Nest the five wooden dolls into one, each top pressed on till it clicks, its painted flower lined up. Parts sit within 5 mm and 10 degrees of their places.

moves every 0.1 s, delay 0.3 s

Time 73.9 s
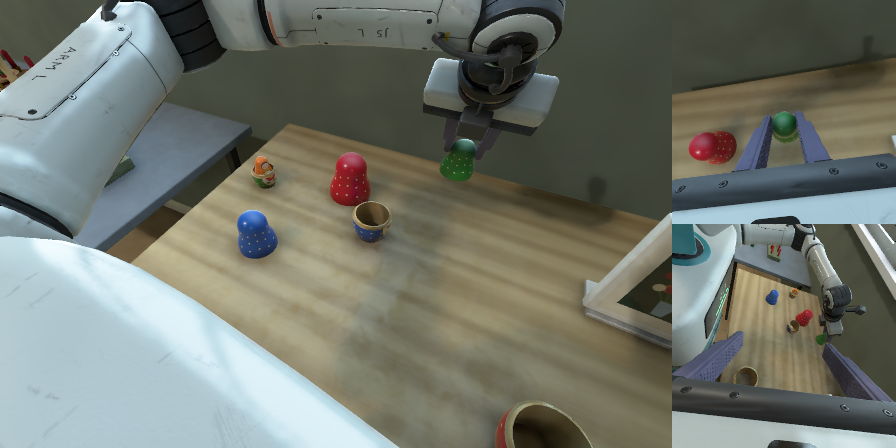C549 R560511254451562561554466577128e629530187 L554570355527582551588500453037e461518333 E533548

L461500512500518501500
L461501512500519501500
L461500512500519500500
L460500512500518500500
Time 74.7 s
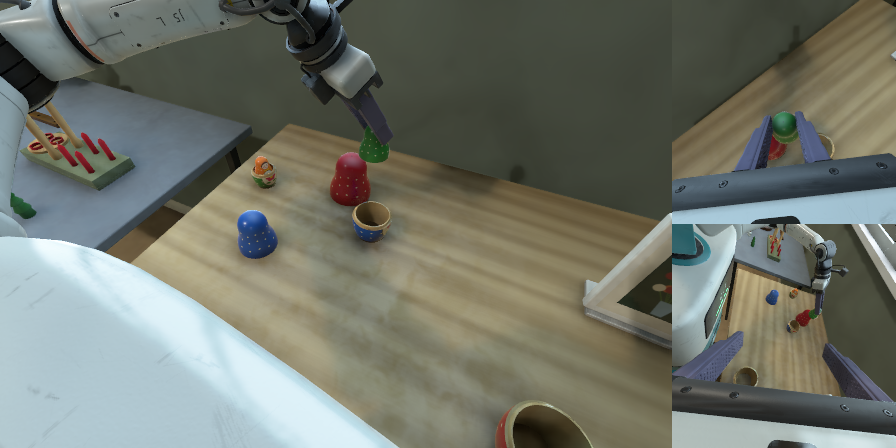C549 R560511254451562561554466577128e629530187 L519569365550582529550500413037e414528327 E533548

L460501511500519500500e487500490
L460500511500519501500
L461500511501518501500
L461504512500518501500
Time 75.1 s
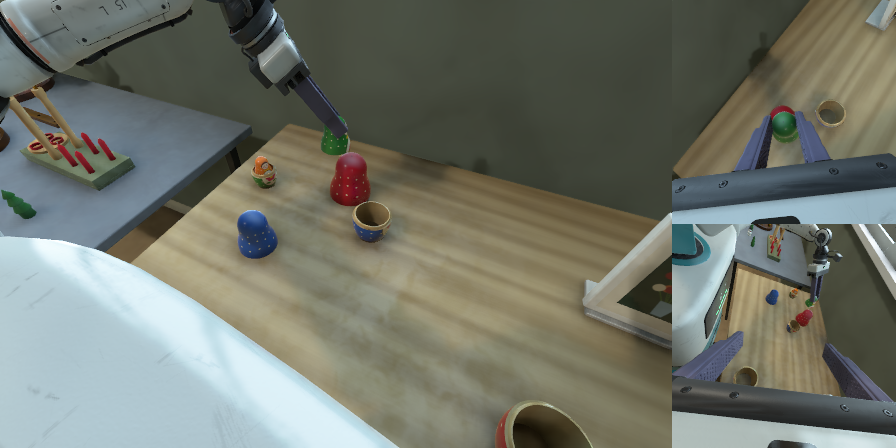C549 R560511254451562561554466577128e629530187 L502569370556582513524500403037e404532320 E533548

L460506512500519500500
L461509511500519500500
L463512510501519501500
L468517509501518501500
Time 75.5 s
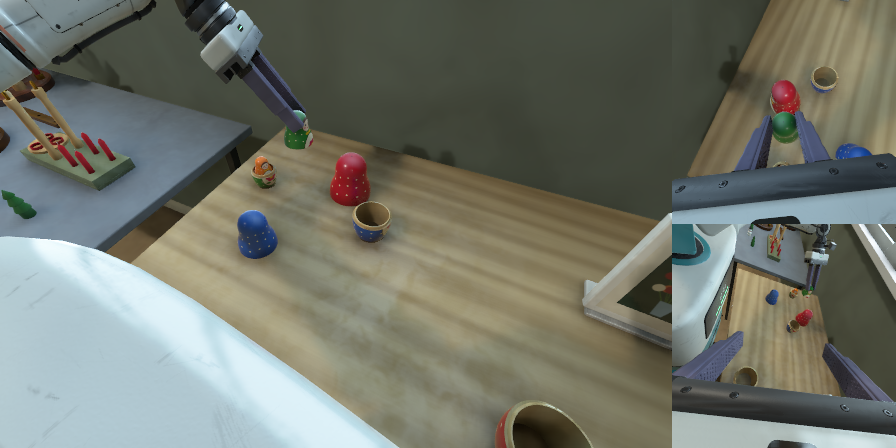C549 R560511254451562562554466577128e629530188 L484569375557582498496500400037e401532318 E533548

L475521507501517501500
L485521504500513501500
L493517502500509501500
L498510501
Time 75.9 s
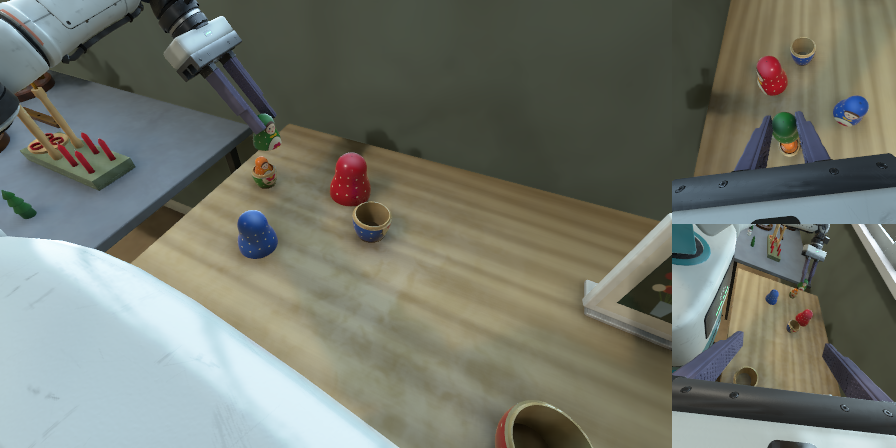C549 R560511254451562562554466577128e629530187 L468575379555582482468500405037e406533322 E533548

hold
hold
hold
L499505500
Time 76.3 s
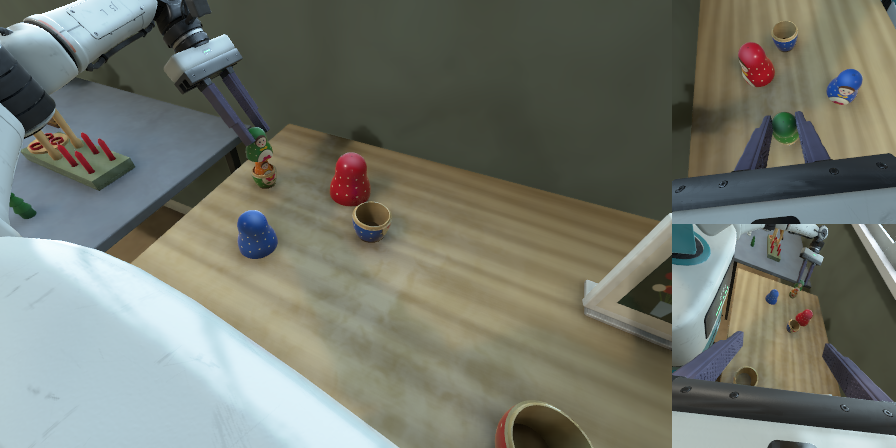C549 R560511254451562561554466577128e629530187 L464582380551582474455499411037e412534325 E533548

L499510500
L500514500
L500515501
L500515500
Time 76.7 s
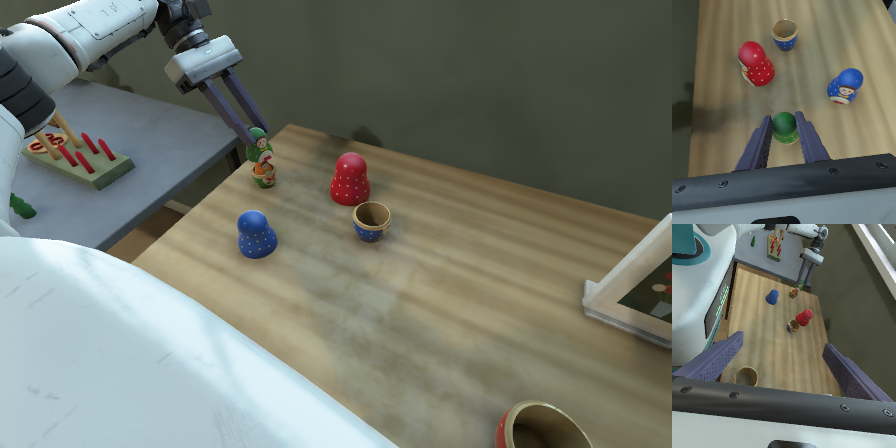C549 R560511254451562561554466577128e629530187 L464582381551582474455500411037e411534325 E533548

L500514500
L500510500
L500507500
L500506500
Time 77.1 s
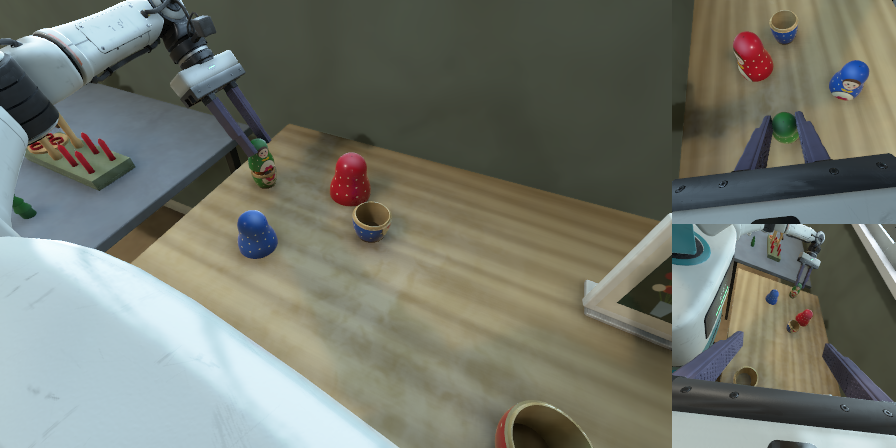C549 R560511254451562561554466577128e629530187 L463589381551582474455499411037e411537325 E533548

L501507500
L501508500
L501510499500500500500
L501511499
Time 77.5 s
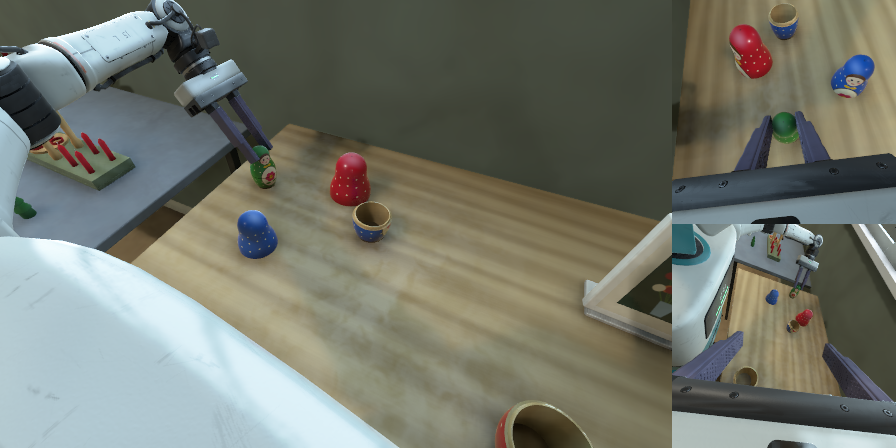C549 R560511254451562561554466577128e629530188 L464592381551582474455500411037e411538325 E533548

L501512500
hold
hold
L501509500
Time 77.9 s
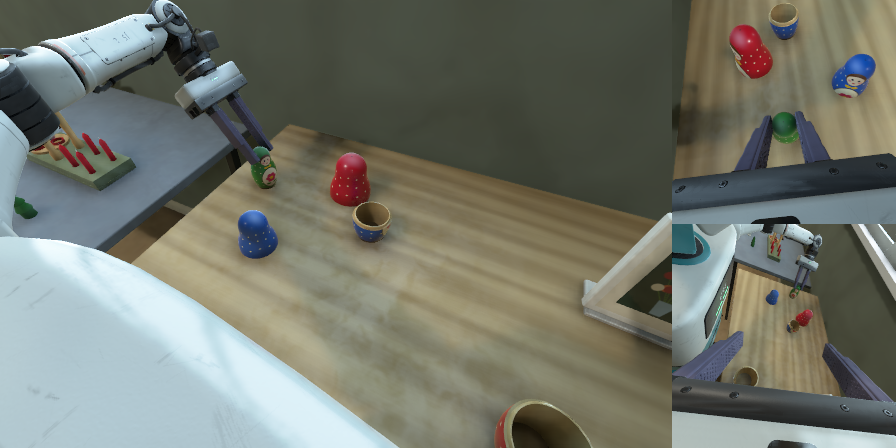C548 R560511254451562562554466577128e629530188 L464593381552582475455501410037e411538325 E533548

L500506500
L500502501
L499497501
L500487500
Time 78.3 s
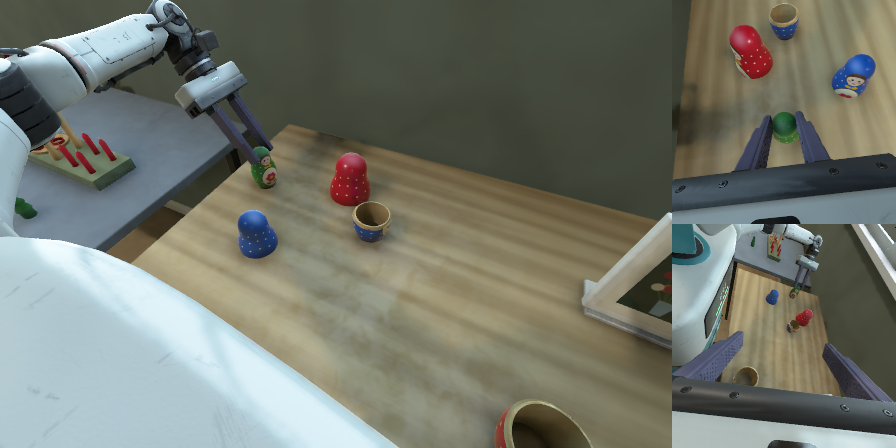C548 R560511254451562562554466577128e629530188 L464593381552582475455500410037e411538325 E533548

L502474499500499500500
L506462496500496500500e495486496
L511454493500494500500e491483494
L520454487500493500500
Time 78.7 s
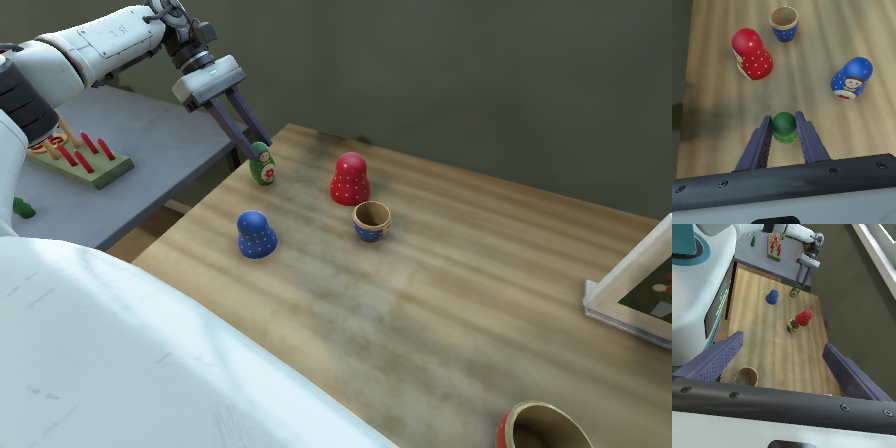C549 R560511254451562561554466577128e629530187 L464589381551582474456500410037e411537325 E533548

L529459482500493500500
L536470477500493499500
L542479473499493499500
L544488471499492499500
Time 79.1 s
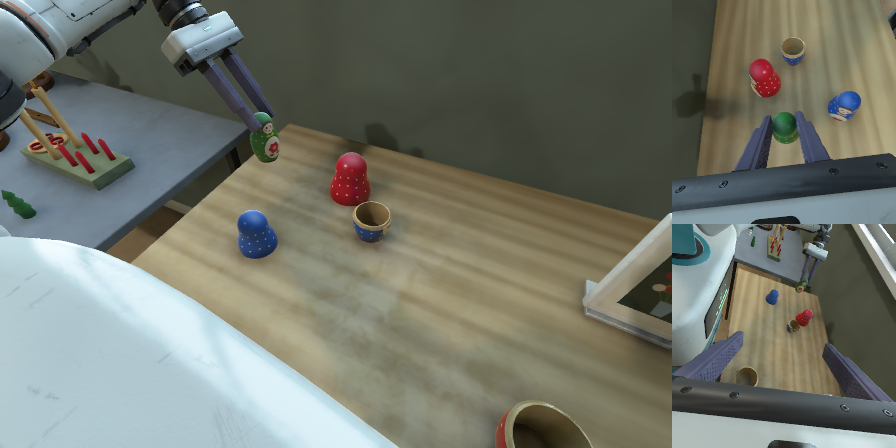C549 R560511254451562561554466577128e629530188 L471570376553582480464500407037e407531323 E533548

L546494471499492499500
L546499471499492499500
L546503471500493500500
L546507471500493500500
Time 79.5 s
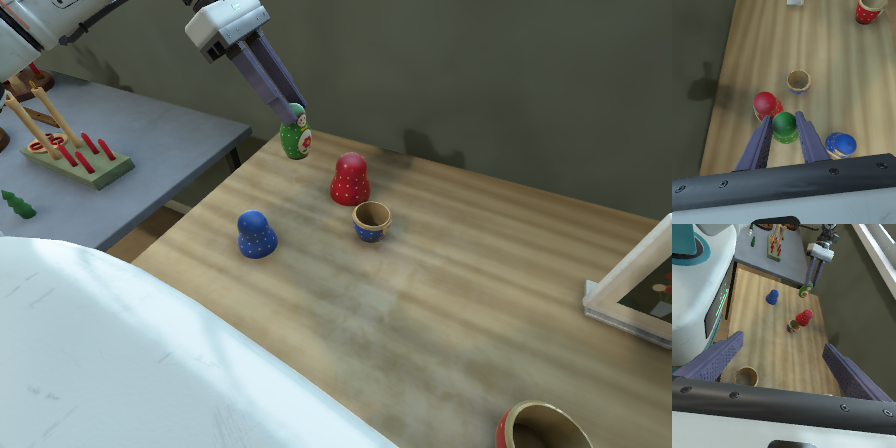C549 R560511254451562561554466577128e629530188 L489562365555582486475500403037e405530321 E533548

L544511472500492499500e510496506
L539520474499492499500
L532528479499493499500
L520530487500495500500
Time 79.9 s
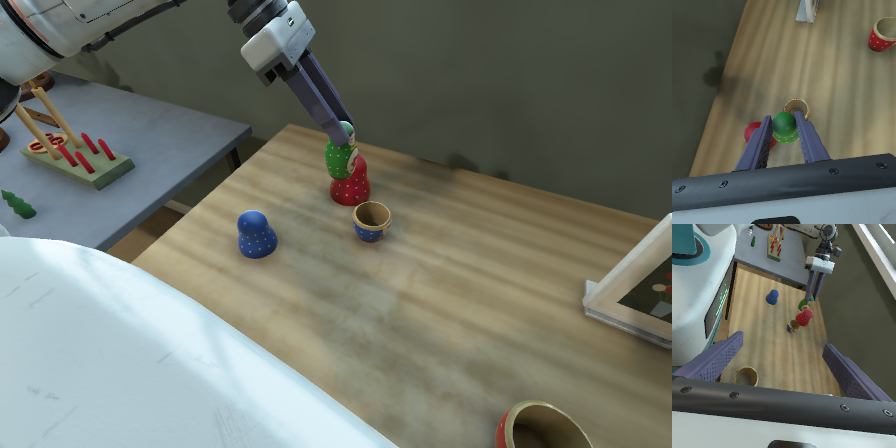C549 R560511254451562561554466577128e629530188 L509564352556582492486500401037e407530323 E533548

L509525494500497500500
L503514498
hold
L499500501
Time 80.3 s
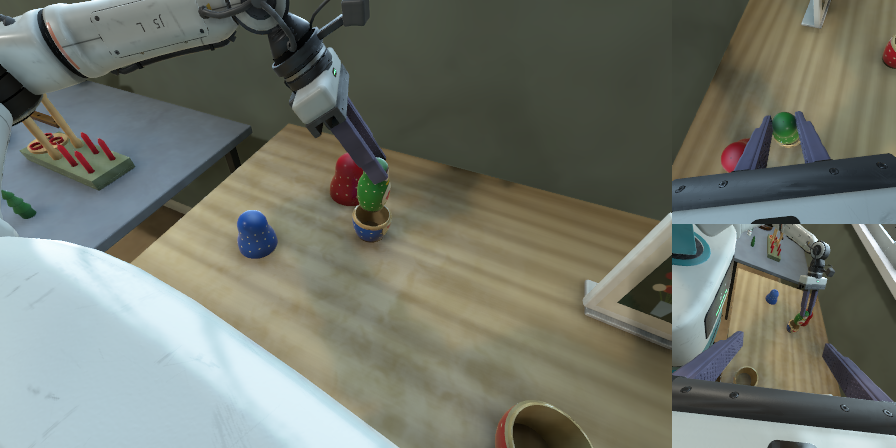C549 R560511254451562561554466577128e629530188 L521575344557582498495500400037e411530325 E533548

hold
hold
hold
L500505500
L500512500
